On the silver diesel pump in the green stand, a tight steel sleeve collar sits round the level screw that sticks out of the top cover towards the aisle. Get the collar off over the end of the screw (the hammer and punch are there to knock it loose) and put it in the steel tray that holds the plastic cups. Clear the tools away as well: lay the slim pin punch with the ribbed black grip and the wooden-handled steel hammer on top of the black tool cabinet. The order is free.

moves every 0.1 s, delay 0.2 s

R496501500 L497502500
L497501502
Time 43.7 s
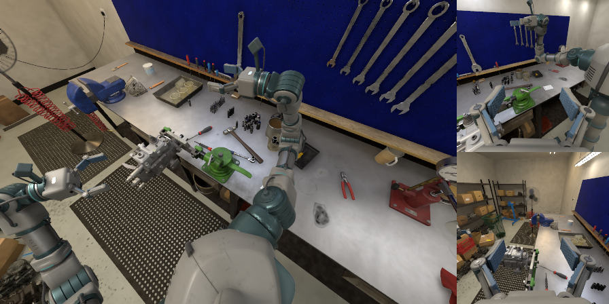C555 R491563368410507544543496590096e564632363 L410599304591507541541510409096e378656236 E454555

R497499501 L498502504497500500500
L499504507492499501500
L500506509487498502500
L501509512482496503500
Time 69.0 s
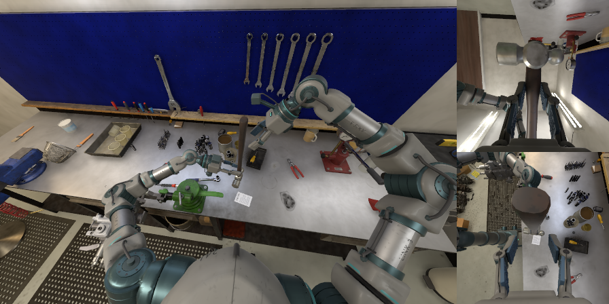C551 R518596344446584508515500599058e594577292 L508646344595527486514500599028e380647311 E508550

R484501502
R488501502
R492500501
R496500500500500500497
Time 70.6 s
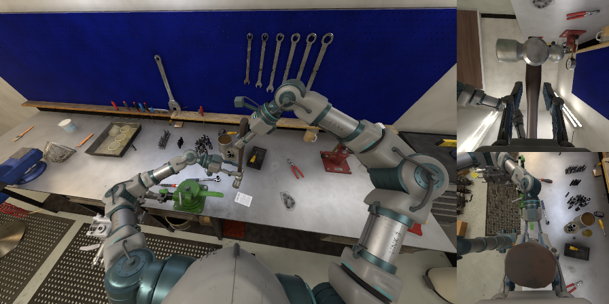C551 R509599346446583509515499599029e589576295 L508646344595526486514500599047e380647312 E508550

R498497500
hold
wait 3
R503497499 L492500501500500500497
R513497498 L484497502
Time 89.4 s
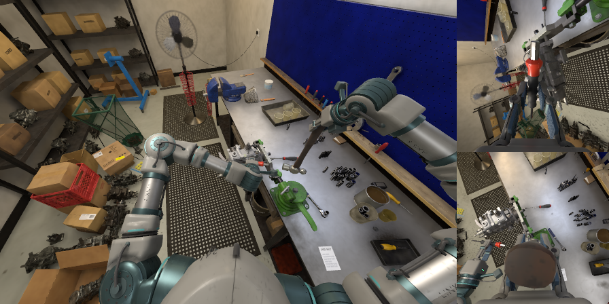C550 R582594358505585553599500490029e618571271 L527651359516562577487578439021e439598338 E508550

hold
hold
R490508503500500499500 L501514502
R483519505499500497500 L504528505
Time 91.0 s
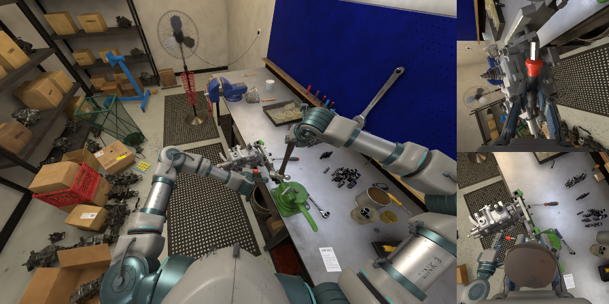C550 R566615363510585552599494491029e612572281 L526682369516562577486578439021e441616340 E508550

hold
hold
R499499502 L498501503
R500500504
L498500503
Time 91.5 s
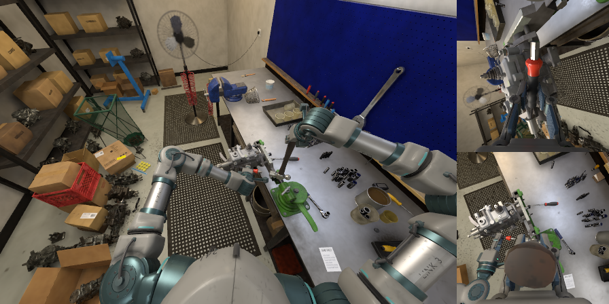C550 R566615363510585552599494491029e612572281 L526682369516562577486578439021e441616340 E508550

hold
hold
hold
L497503502
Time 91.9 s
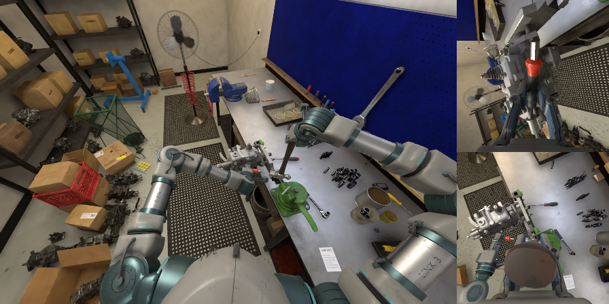C550 R566615364510585552599494491029e612572282 L526682369516562577486578439021e440616340 E508550

L496504504
L495506505
L494507506
L495506506
L495505504
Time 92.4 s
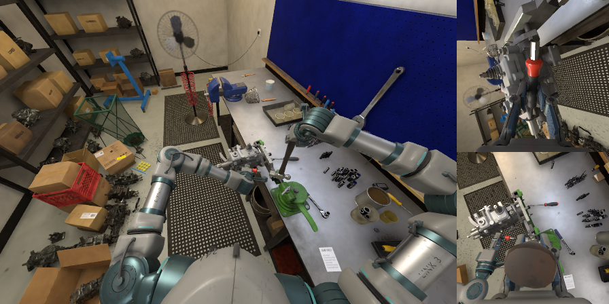C550 R566615364510585552599494491029e612572282 L525683370516562577486578439021e440617340 E508550

L495503503
L494502503
L494502503
L494502503
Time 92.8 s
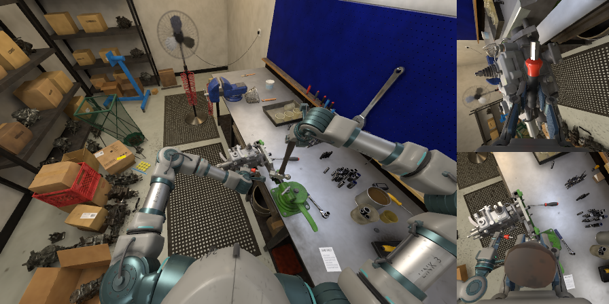C550 R566615364510585552599494491029e612572282 L523684372516562577486578439021e438618340 E508550

hold
hold
hold
L497501502
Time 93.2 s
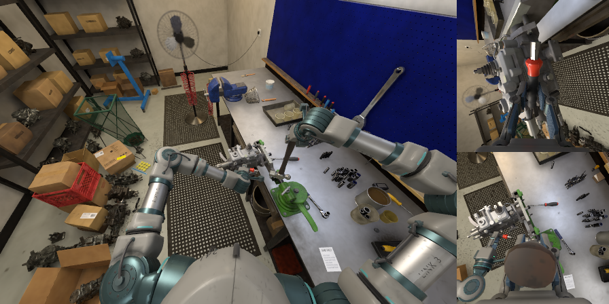C550 R566615364510585552599494491029e612572282 L522684372516562577486578439021e437618340 E508550

L496501502
hold
hold
hold
R538497490495500486500
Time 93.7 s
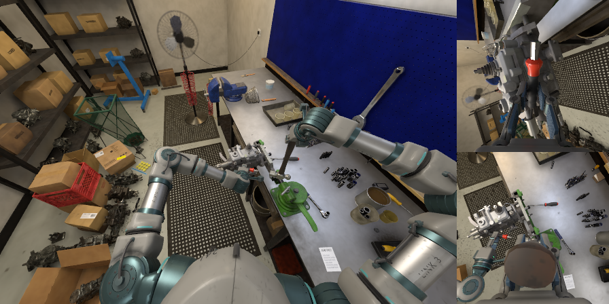C550 R566615364510585552599494491029e611572282 L521684372517562576486578439021e436618340 E508550

R580496478491500472500e533508456
R608494468487500459500e534508449
R605491467486500459500e534514450
R566493478490501474500e527515462
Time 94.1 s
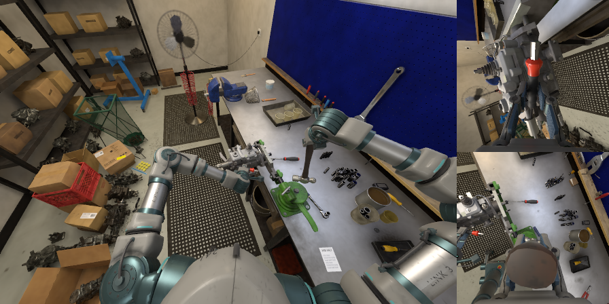C550 R589614357533582546594466492029e615572276 L522684372517562576486578439021e436617340 E508550

R510498496496501495500e515510480
R430502524505501518500e494498510
R363507547512501534500e475493537
R328508558516500546500e469500546
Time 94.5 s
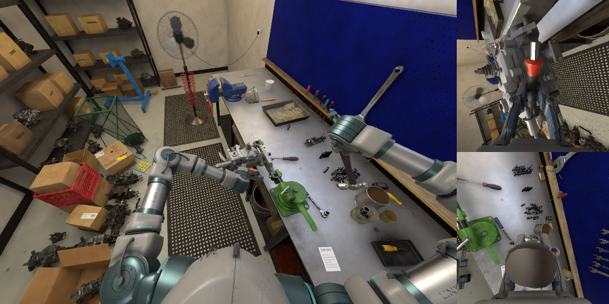C550 R607613352553576538583444496029e618573269 L520684373516562577486578439021e433617341 E508550

R344507552516499546500e479511536
R446501517507499520500e514512495
R544496484498499495500e547511457
R560494480498499495500e554513452 Le518497500
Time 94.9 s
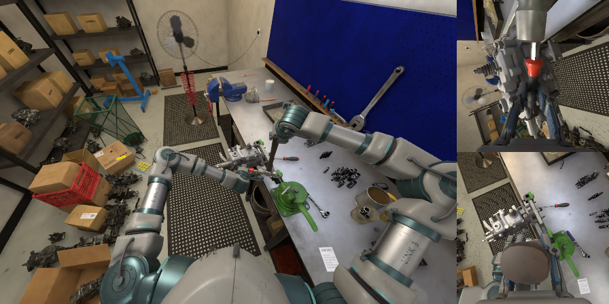C550 R547618370506584554599500490033e602571291 L521684372517563576486578439021e435617340 E508550

R537498488498499496500e536511466
R544494488496499488500e530507465 L496502503
R576490479491500474500e536508453
R603488468488500462500e538510447
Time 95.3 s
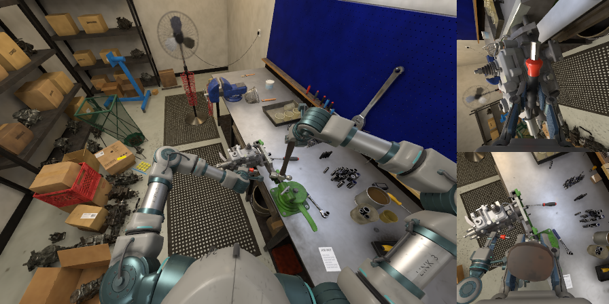C550 R567616364513585551599490491029e609573284 L520684373516562577486578439021e435617341 E508550

R605489465487500460500e537515447
R568493477490501474500e529516460
R511498496496502494500e515510480
R430502525505501518500e494498510
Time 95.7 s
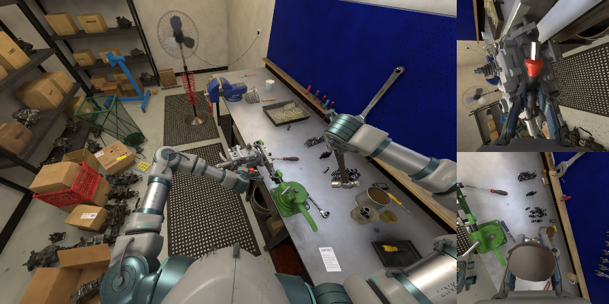C550 R609611351556573539580440496029e619573270 L521684372517562577486578439021e435617341 E508550

R363506547512500534500e475493535
R329508558516500546500e469500545
R344507552516500546500e479511536
R446501518507499520500e514512496
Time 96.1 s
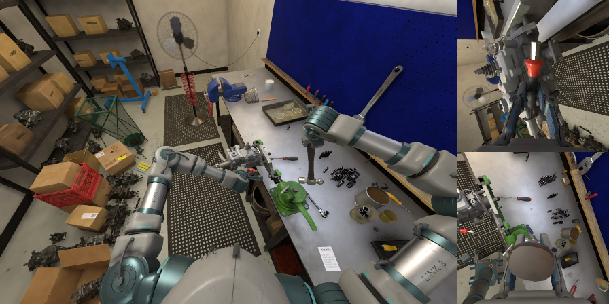C550 R573614362527584546596474491029e609570280 L519684373516562577486578439021e433617341 E508550

R545496484498499494500e547510457
R559494479498499494500e553512452
R536498488498499495500e534510467
R544494489495499487500e529507466
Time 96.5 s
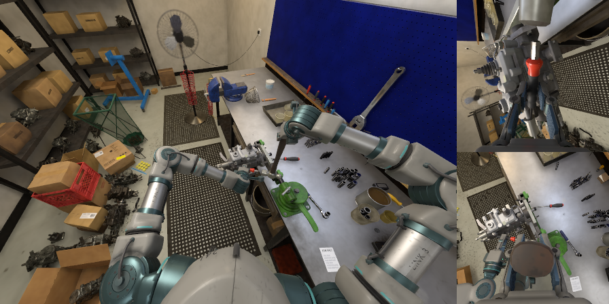C550 R562615365511584552599494489030e607572287 L522684372518562576486578439021e437617340 E509550

R576490479491500474500e536508454
R603488469488500462500e538510447
R605489465487500460500e536515448
R568493477490501474500e528516460
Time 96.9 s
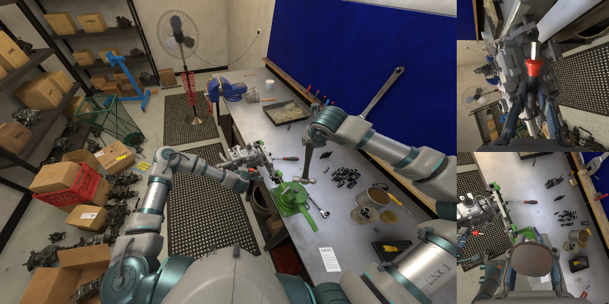C550 R588612358534582546594466493030e615573277 L521684372517562576486578439021e436617340 E508550

R511498496496502494500e515510480
R429503525505501518500e494498511
R362507548512500535500e475493536
R328508558516500547500e469500545
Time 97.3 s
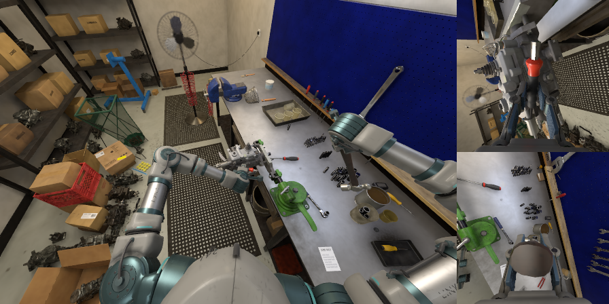C550 R606611352553576538583444495030e619574270 L519684373516562577486578439021e433617341 E508550

R344507552516500546500e479511536
R446501518507500520500e514512496
R545496484498499495500e546510458
R559494480498499495500e553513452
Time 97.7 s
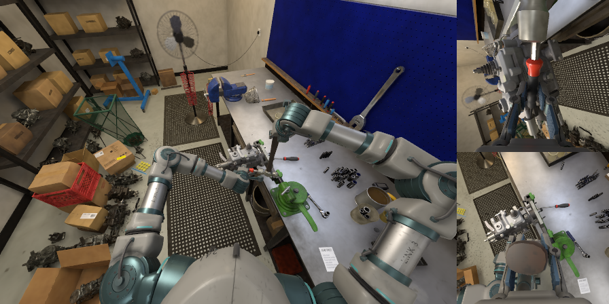C550 R547616370505584554599501490034e602572291 L521685372517562576486578439021e436617340 E508550

R530499490498499497500
hold
hold
hold
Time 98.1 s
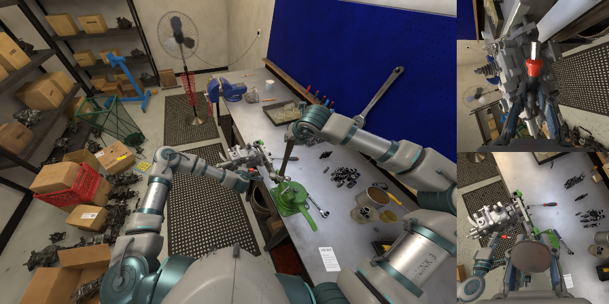C550 R564614365511585552599493491030e609573285 L520684373516562577486578439021e434617341 E508550

hold
hold
hold
R500499502
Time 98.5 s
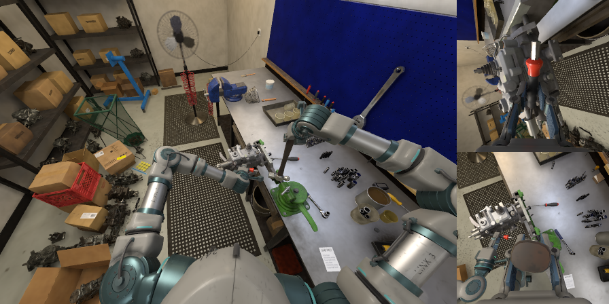C550 R564614365510585552599494491029e610573284 L521684372517562576486578439021e435617340 E508550

R500498502
hold
hold
hold
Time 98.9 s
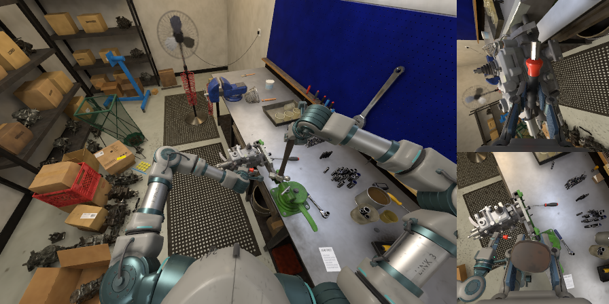C550 R565614365510585552599493491029e610574284 L521684372516562576486578439021e435617340 E508550

R540493494495500487500
R583487485489500472500e531504460
R611487474485500459500e532504454
R606489469486501459500e533510452
R567494478491501474500e527512461
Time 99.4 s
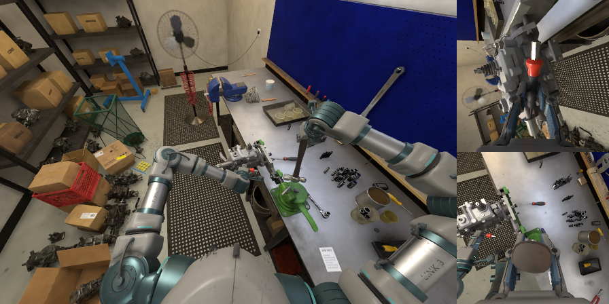C550 R583611361527585546596474492030e614573279 L522684372517562576486578439021e436617340 E509550

R510497496497501494500
R429502524505501517500
R362507547511501534500e475495536
R328510558516500547500e469501543
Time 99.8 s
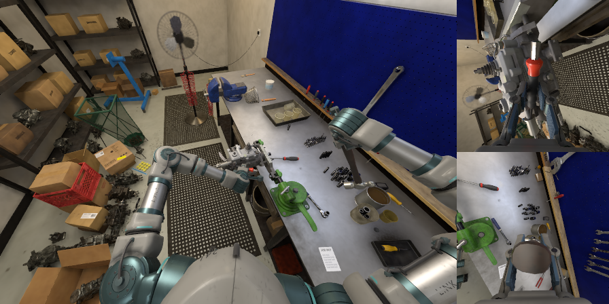C550 R610609353556575537581441497030e617573272 L520684373516562577486578439021e434617341 E508550

R343507552516499547500e480512533
R446499518507499521500e515512495
R546492484498499495500e546508459
R560491480498499495500e553510454
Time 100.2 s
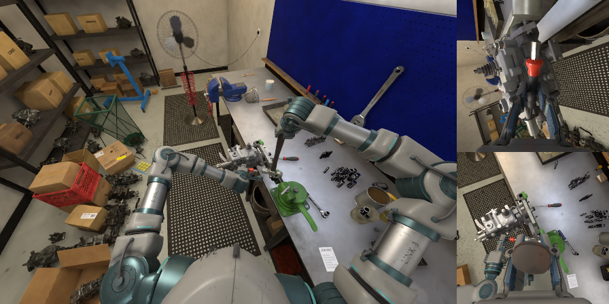C550 R550613372506585552599500490032e600573293 L521684372517562576486578439021e435617340 E508550

R537498488497500495500e535509468
R544496488495500487500e530506467
R576494479491500474500e538507455
R603491468488500462500e540508448
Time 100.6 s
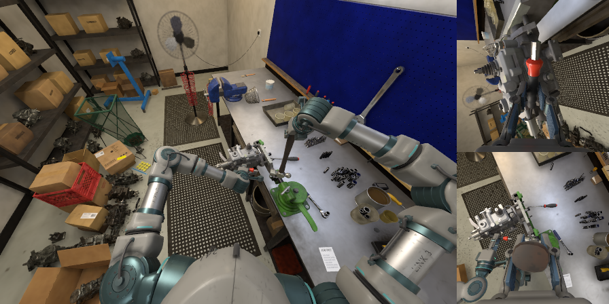C550 R565611367512586550599491491030e608573287 L520684373516562577486578439021e435617341 E508550

R606490465487500460500e537511448
R568493476490501474500
R512497496496501493500
R429503525505501517500
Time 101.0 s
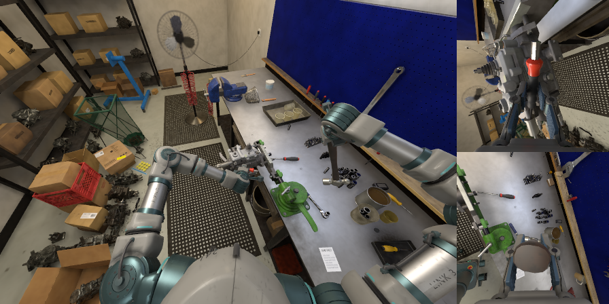C550 R605608355552576539583445495030e618574273 L521684372517562576486578439021e435617340 E508550

R363508548512500534500e475495535
R328509558516500547500e469501542
R344506551516500547500e479511533
R445499517507499520500e514512496
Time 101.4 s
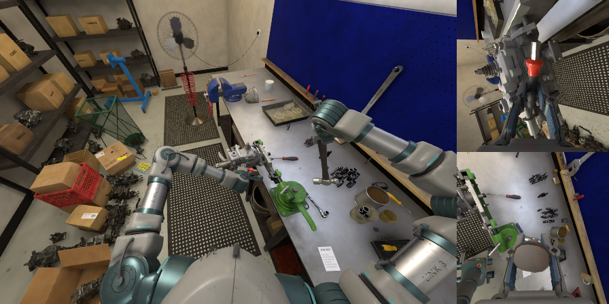C550 R582610362536583542593464492030e607572284 L519684373516562577486578439021e433617341 E508550

R545492484498499495500e546508459
R560491480497499495500e552510454
R537497488497500495500e535509468
R544496488495500487500e531506467 L496502503
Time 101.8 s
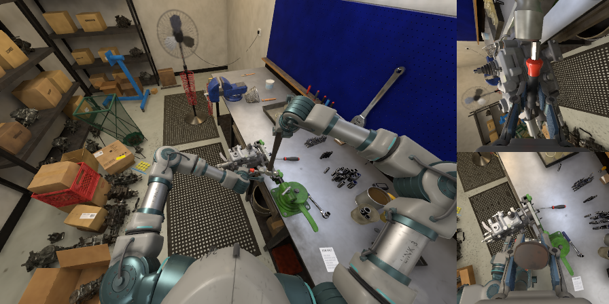C550 R558610369509585552599496490031e606573289 L522684371518562576486578439021e437617339 E509550

R577494479492500475500e538507455
R604491469488500462500e540508448
R606490465486500459500e537511449
R567493477490500473500e528512461
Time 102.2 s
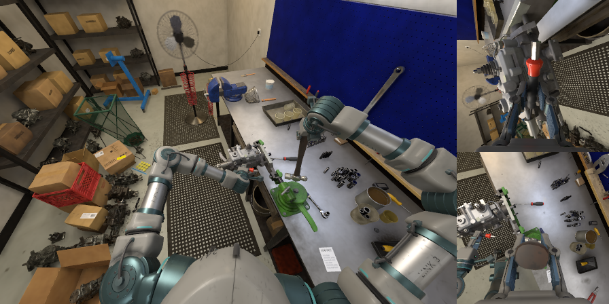C550 R582609362527585546596474491030e613573280 L521684372517562576486578439021e436617340 E508550

R511498496496501493500e515509480
R429502525505501517500e494499510
R362507547512501534500e475494535
R328509558516500546500e468501544
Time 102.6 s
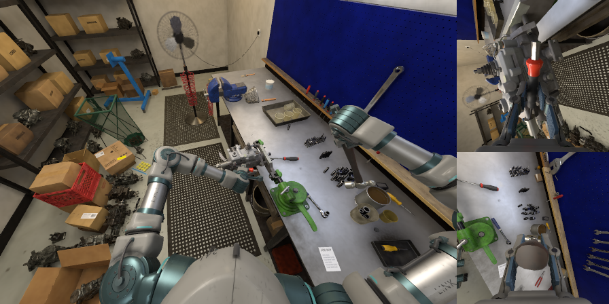C550 R609607353556575536581441497030e617574273 L520684373516562577486578439021e433617341 E508550

R344507552515500545500e477512535
R445499518507499519500e512511497
R544492485499499494500e546507460
R559491479498499494500e552509454
